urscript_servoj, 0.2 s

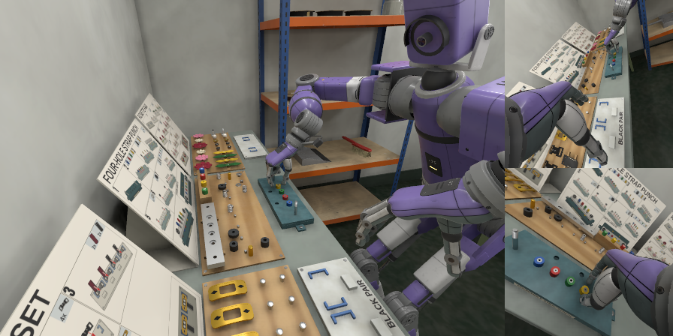R joints 118 63 -103 135 -141 71 -98, 458 -179 34, 0 0 -100, 100 2 0, 13, tips 15 28 125, 15 67 126, 7 45 63, -10 42 56. L joints 14 86 34 117 111 -73 -28, 411 315 186, 0 -1 -100, -59 81 -1, 96, tips 15 12 123, 21 -106 124, 4 -106 125, -13 -107 122. Torso joints 352. Base. Camera 696 554 478, -18 -88 -45, -98 21 -3
servoj([2.0520, 1.0972, -1.8060, 2.3487, -2.4601, 1.2348, -1.7105]) # right
rq_move(219) # right
set_thumb([0.015, 0.028, 0.125]) # right
set_index([0.015, 0.067, 0.126]) # right
set_middle([0.007, 0.045, 0.063]) # right
set_ring([-0.010, 0.042, 0.056]) # right
servoj([0.2418, 1.5024, 0.5994, 2.0480, 1.9458, -1.2725, -0.4848]) # left
rq_move(0) # left
set_thumb([0.015, 0.012, 0.123]) # left
set_index([0.021, -0.106, 0.124]) # left
set_middle([0.004, -0.106, 0.125]) # left
set_ring([-0.013, -0.107, 0.122]) # left
set_torso([0.352])
set_base([0.000, 0.000, 0.0000])

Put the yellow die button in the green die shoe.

servoj([2.0990, 1.0575, -1.7632, 2.3460, -2.3775, 1.2839, -1.7197]) # right
rq_move(210) # right
set_thumb([0.015, 0.025, 0.125]) # right
set_index([0.015, 0.069, 0.126]) # right
set_middle([0.007, 0.044, 0.068]) # right
set_ring([-0.010, 0.041, 0.061]) # right
servoj([0.2411, 1.5036, 0.5982, 2.0459, 1.9468, -1.2712, -0.4870]) # left
set_base([0.000, 0.000, -0.0001])
